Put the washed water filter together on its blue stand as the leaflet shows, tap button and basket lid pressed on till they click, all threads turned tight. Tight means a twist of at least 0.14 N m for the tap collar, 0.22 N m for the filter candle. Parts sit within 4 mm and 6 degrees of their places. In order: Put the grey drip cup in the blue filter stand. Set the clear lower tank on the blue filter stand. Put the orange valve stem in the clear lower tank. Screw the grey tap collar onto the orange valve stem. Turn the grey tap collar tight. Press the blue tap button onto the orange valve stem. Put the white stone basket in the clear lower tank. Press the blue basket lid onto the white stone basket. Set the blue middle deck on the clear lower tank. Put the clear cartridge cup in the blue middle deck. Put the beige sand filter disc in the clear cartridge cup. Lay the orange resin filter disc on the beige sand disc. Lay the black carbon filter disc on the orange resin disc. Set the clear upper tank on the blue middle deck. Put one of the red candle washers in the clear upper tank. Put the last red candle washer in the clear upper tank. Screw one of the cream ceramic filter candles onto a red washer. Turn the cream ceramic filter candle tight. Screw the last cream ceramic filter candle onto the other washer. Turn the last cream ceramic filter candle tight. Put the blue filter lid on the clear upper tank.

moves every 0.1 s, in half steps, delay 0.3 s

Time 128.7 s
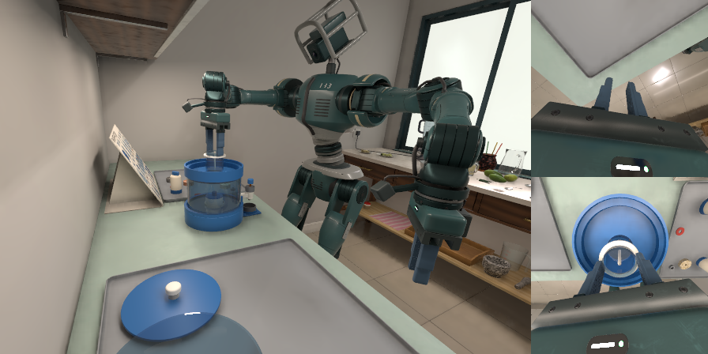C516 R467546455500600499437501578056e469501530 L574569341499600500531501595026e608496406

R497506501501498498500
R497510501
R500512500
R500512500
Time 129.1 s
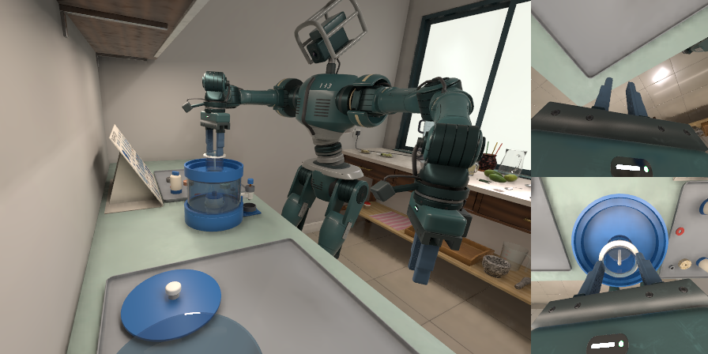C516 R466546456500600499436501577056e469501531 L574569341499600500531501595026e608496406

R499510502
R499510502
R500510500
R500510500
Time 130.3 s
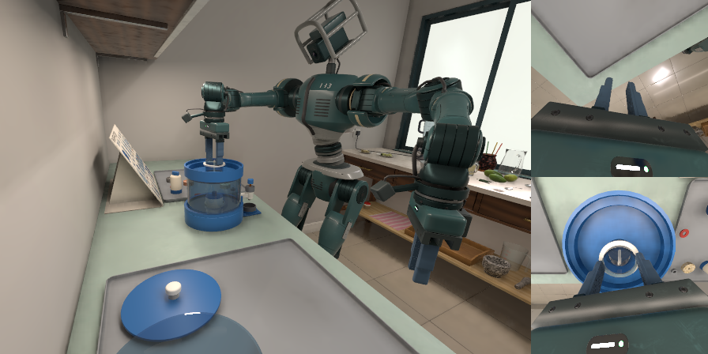C516 R466553456500600499436501577056e469504531 L574569341499600500531501595026e608496406

R500510500
R500510500
R500512500
R500512500
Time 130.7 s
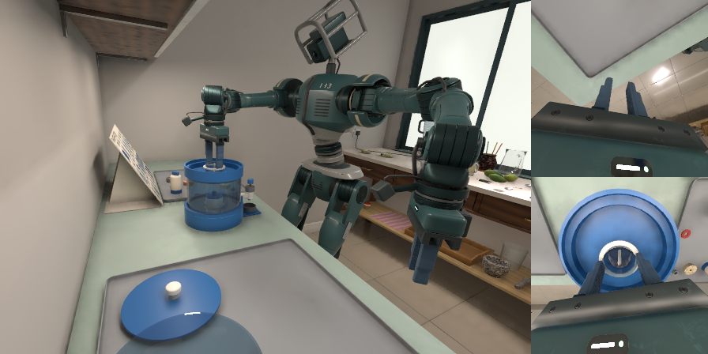C516 R466556456500600499436501577056e469506531 L574569341499600500531501595026e608496406

R500512500
R500510500
R500510500
R500508500
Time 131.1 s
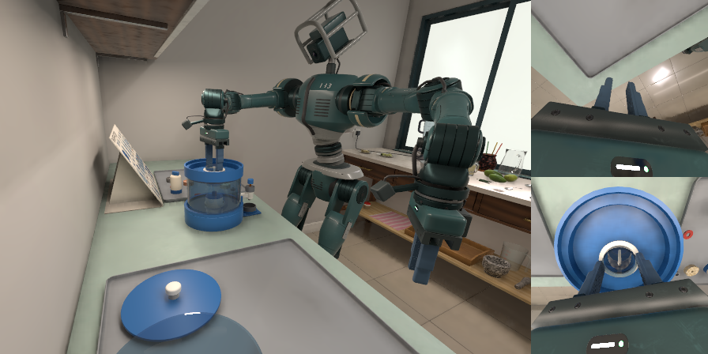C516 R466559456500600499436501577056e469507531 L574569341499600500531501595026e608496406

R500500500
hold
hold
hold
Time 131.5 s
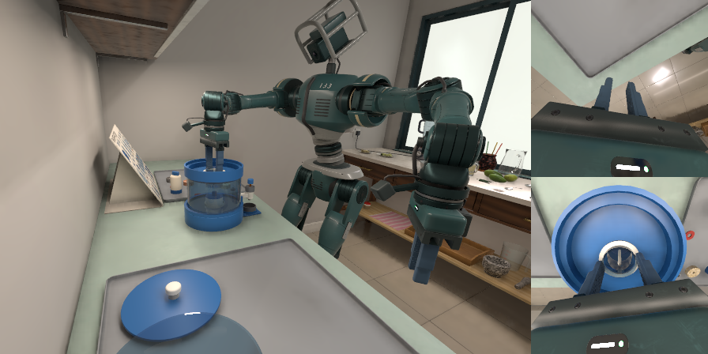C516 R466560456500600499436501577056e469508531 L574569341499600500531501595026e608496406

hold
hold
R500500500500500500514
hold
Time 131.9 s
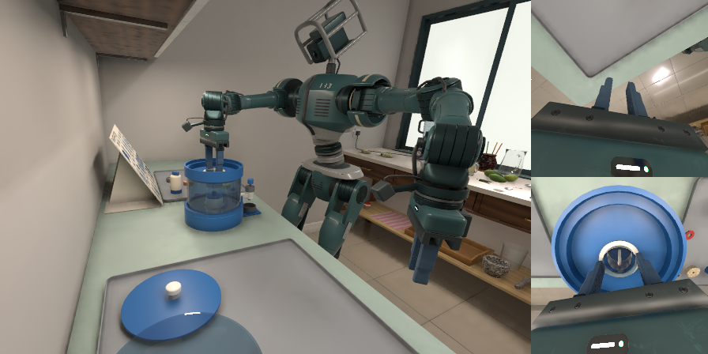C516 R466560456500600499436501577056e469508531 L574569341499600500531501595026e608496406

hold
hold
R500496500
R500480500
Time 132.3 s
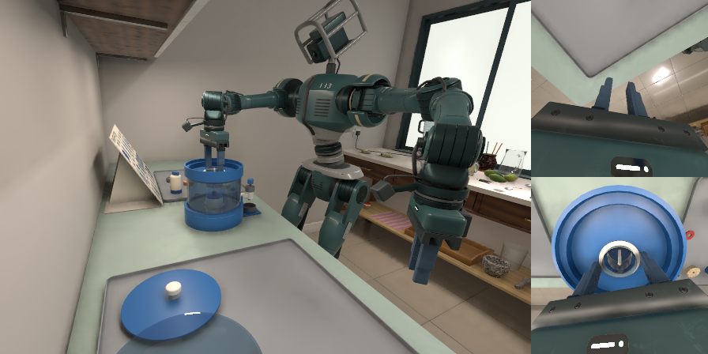C516 R466560456500600499436501577070e469508531 L574569341499600500531501595026e608496406

R501462507500498500500
R499460534500490500500
R499468564500480500493
R496482587500472500500
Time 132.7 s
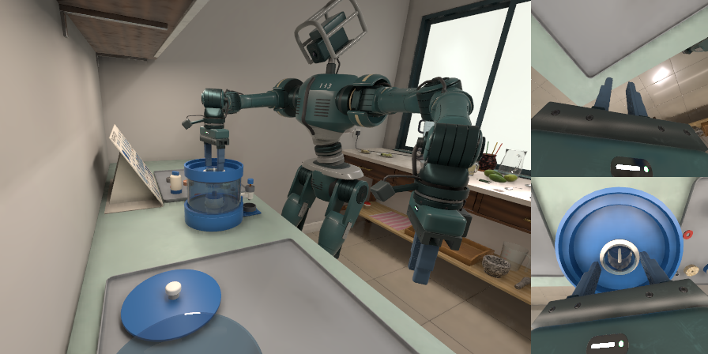C516 R466555456500600499436501577070e468506532 L574569341499600500531501595026e608496406

R495494600500468500500
R498502604500468500500
R498506604501468498500
R498524599501468498500
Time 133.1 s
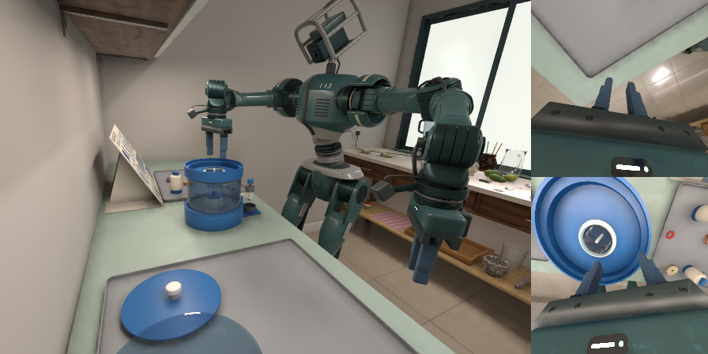C516 R466551474499600499422500563063e459505549 L574569341499600500531501595026e608496406

R499544593503470499500
R498558586503472499500
R498564581501474498500
R499568580500476500500
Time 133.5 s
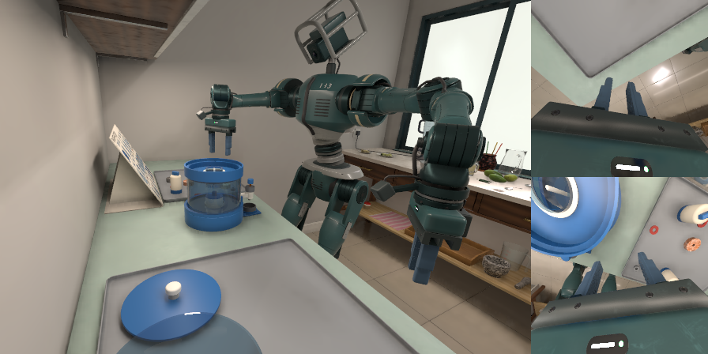C516 R465554493499600498411500545063e456507566 L574569341499600500531501595026e608496406

R498568579500476500500
R498566579500474500500
R498566579500474500500
R497566576500476500500
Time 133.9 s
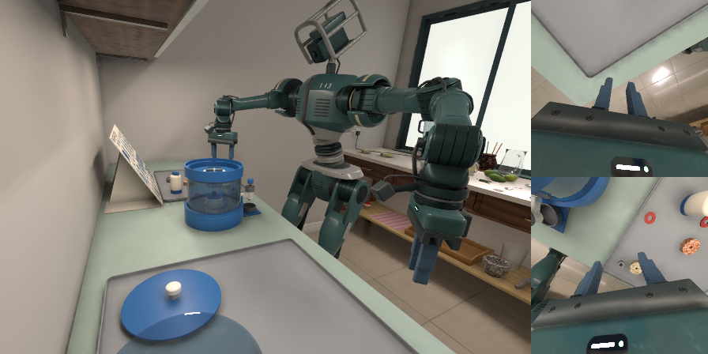C516 R465569511500600499404500526063e457512585 L574569341499600500531501595026e608496406

R499562572501478498500
R499552559500480500500
R497542546502484501500
R498532529502490501500
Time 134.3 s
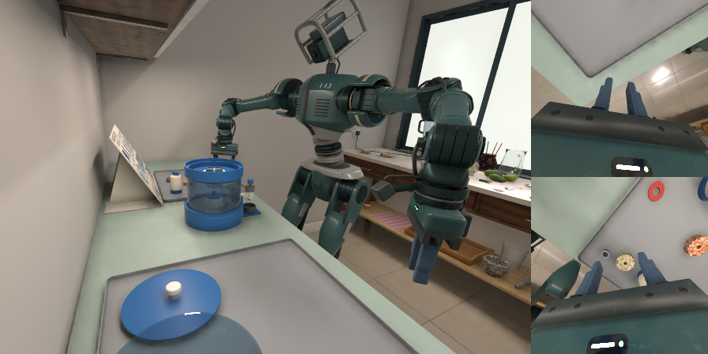C516 R464585530500600499400500505063e463514605 L574569341499600500531501595026e608496406

R501524514
R500516504
R499510502
R500506500
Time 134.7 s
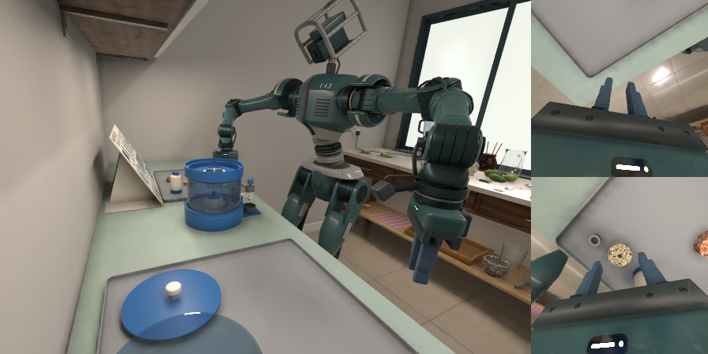C516 R464592537499600499400499497063e465515609 L574569341499600500531501595026e608496406

hold
hold
hold
hold
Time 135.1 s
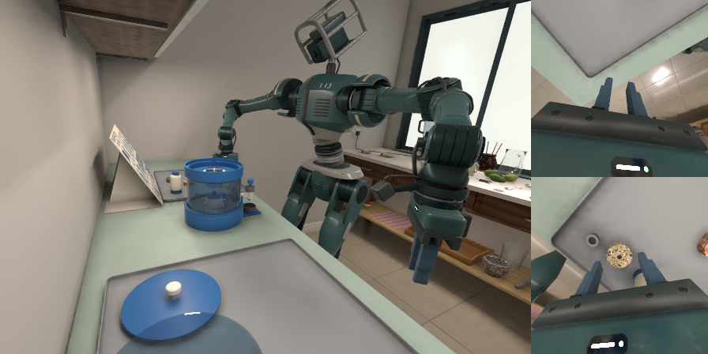C516 R464594538499600499400499497063e466516609 L574569341499600500531501595026e608496406

R500516500
R500530500499500497500
R500530500
R500520500500500500500
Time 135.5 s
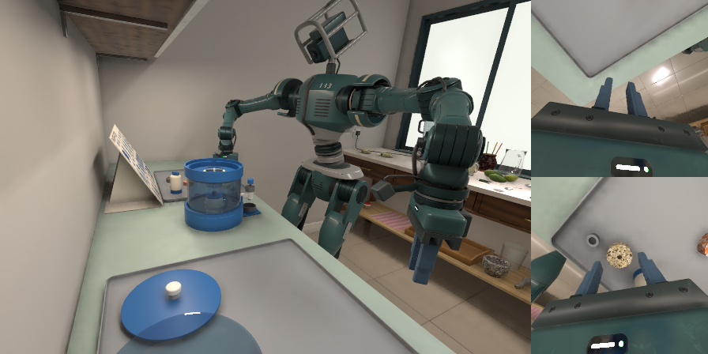C516 R464596538499600499400499497063e466516609 L574569341499600500531501595026e608496406

R500510500
hold
hold
R500500500500500500460
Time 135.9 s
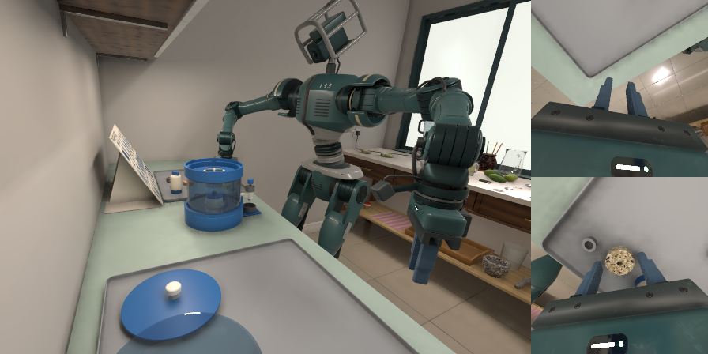C516 R464600538500600499400500497063e466518608 L574569341499600500531501595026e608496406

R500500500500500500460
R500500500500500500460
R500500500500500500460
R500500500500500500490
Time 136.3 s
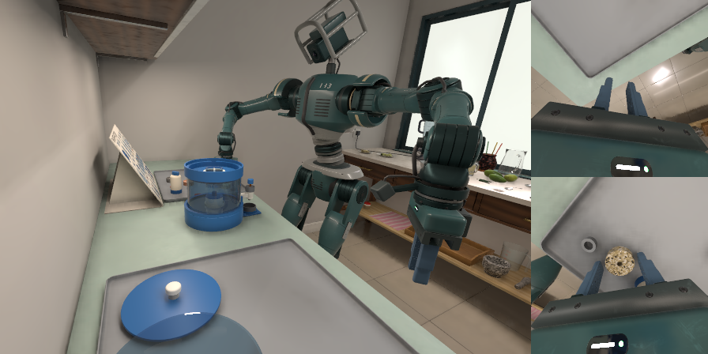C516 R464601538500600499400500497052e466518608 L574569341499600500531501595026e608496406

R500500500500500500490
R500500500500500500490
hold
hold
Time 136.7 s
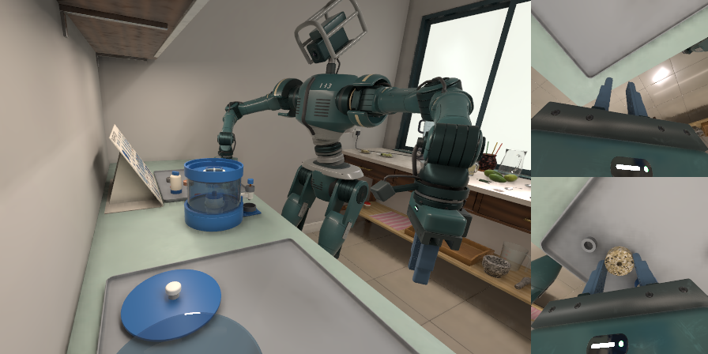C516 R464601538500600499400500497047e466518608 L574569341499600500531501595026e608496406

hold
hold
R501480498
R499456493
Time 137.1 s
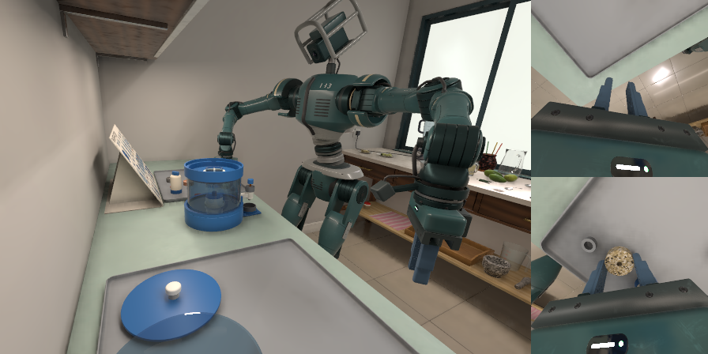C516 R464601538500600499400500497047e466518608 L574569341499600500531501595026e608496406

R500440475e490482490
R501434453e481484469
R502428435500502500500e475488450
R502428426
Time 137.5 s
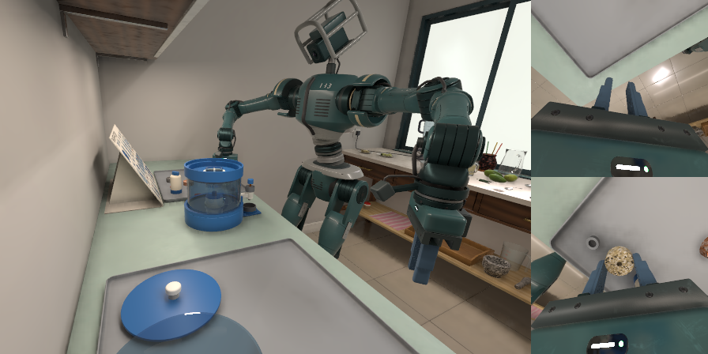C516 R464594536500600499400500497047e465517609 L574569341499600500531501595026e608496406

R503428424
R501426423
R501426423500502500500
R502428426
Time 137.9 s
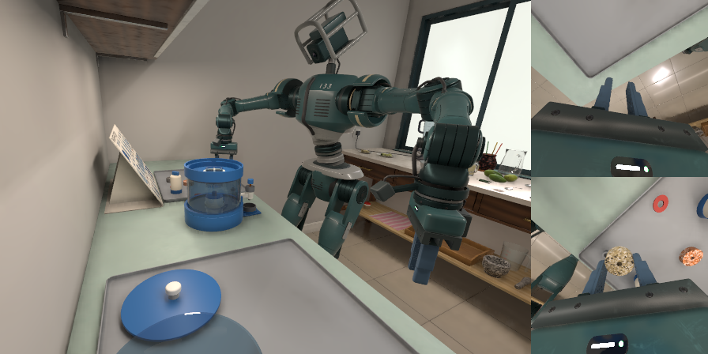C516 R464578522500600499400500498047e460514599 L574569341499600500531501595026e608496406

R502428426
R503430424
R503436417499502502500
R503448412
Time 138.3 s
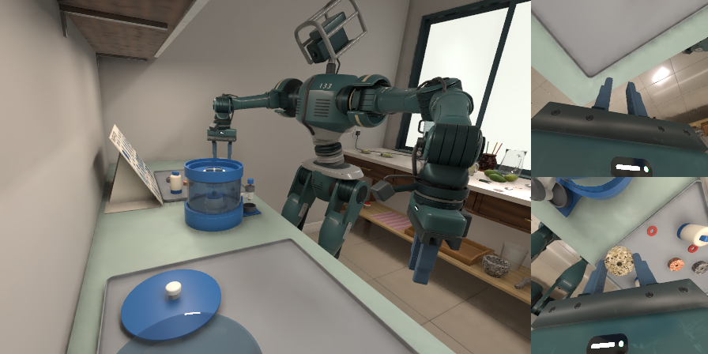C516 R465562505500600499400500499047e456510582 L574569341499600500531501595026e608496406

R502468405
R503488399
R502498396500502500500
R501504402
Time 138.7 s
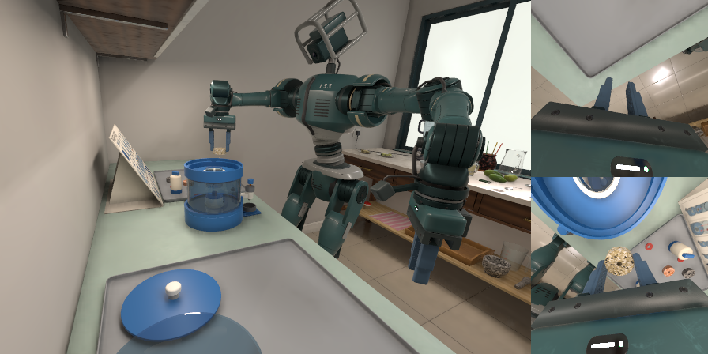C516 R466549486500600499400500500047e456505563 L574569341499600500531501595026e608496406

R501508416
R500510434
R500516459
R498520478497502501500
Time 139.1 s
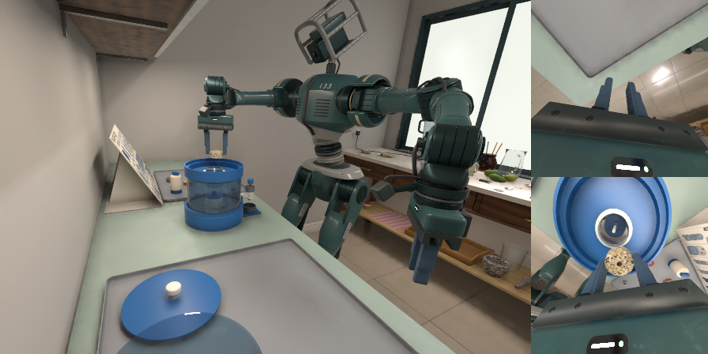C516 R466549462501600500400501501047e465502537 L574569341499600500531501595026e608496406

R499516490
R499510497
R500506500
hold
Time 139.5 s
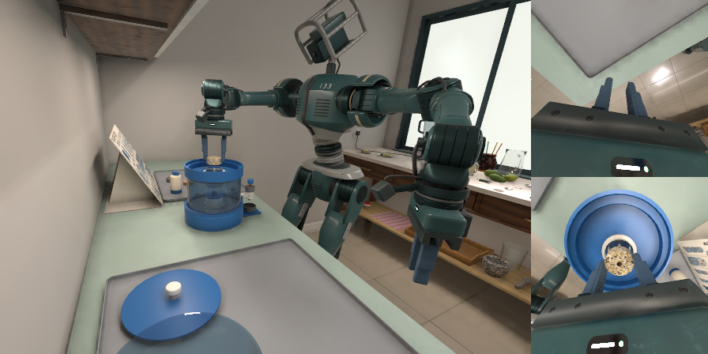C516 R466552456501600499400501502047e468503532 L574569341499600500531501595026e608496406

hold
hold
hold
R500502500
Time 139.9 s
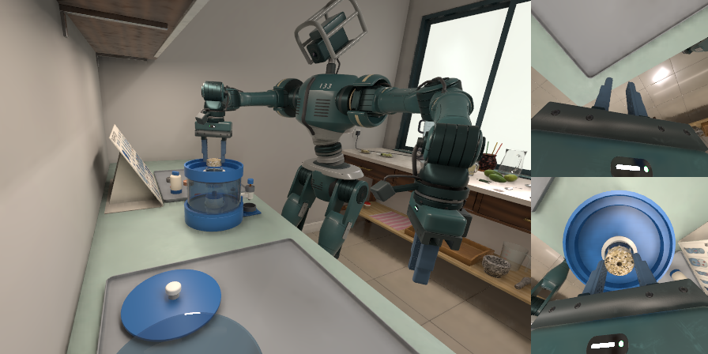C516 R466553456500600499400500502047e468504531 L574569341499600500531501595026e608496406

R500506500
R502510501501498498500
R502512501
R500512500
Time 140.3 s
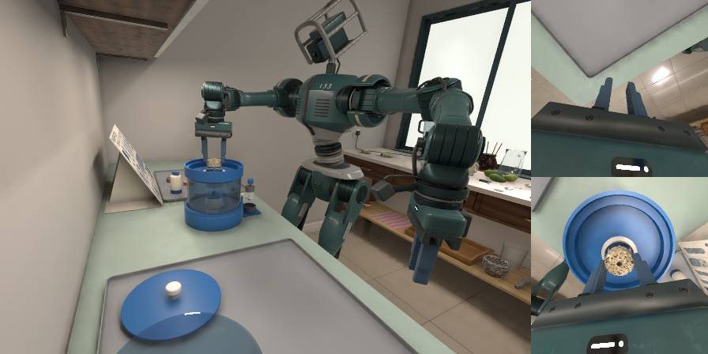C516 R466553456500600499400500502047e468504532 L574569341499600500531501595026e608496406

R500510500
R500510500
R500510500
R500508500
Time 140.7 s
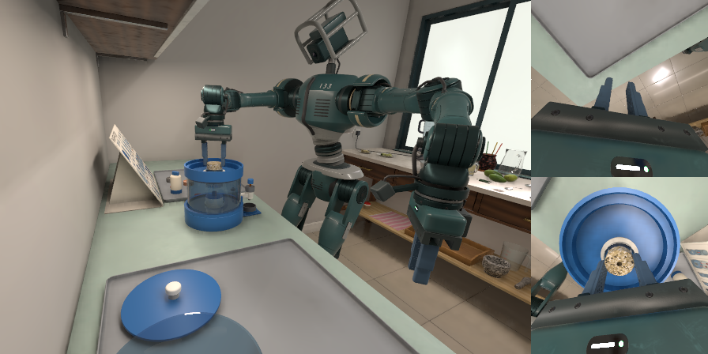C516 R466556456501600499400501501047e468505531 L574569341499600500531501595026e608496406

hold
hold
hold
R500500500500500500515
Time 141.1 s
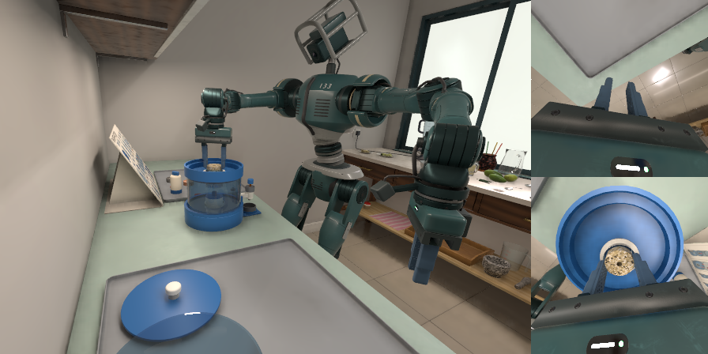C516 R467558456501600499400501501047e468506531 L574569341499600500531501595026e608496406

hold
hold
hold
R498490504
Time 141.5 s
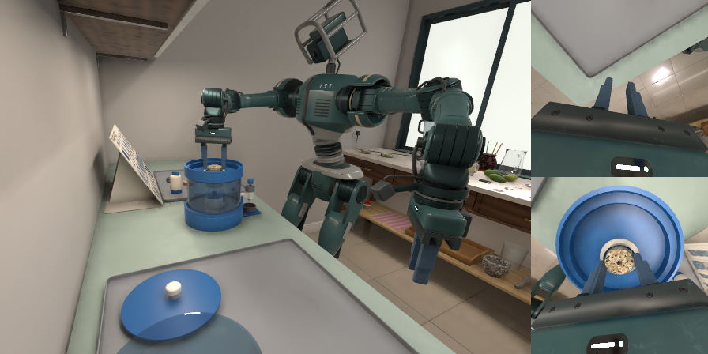C516 R467558456501600499400501501058e468506531 L574569341499600500531501595026e608496406

R495474509
R485466528501502503500
R470472554
R459482574499504502500
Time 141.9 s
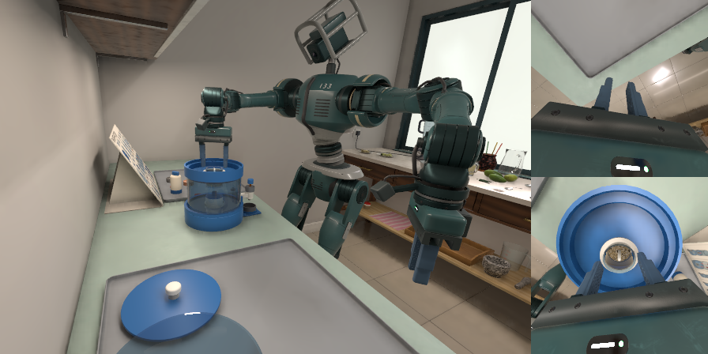C516 R466555457501600499400501501062e468505532 L574569341499600500531501595026e608496406

R454492584500504500500
R452500588500504500500
R452506588500504500500
R452518588503504499500
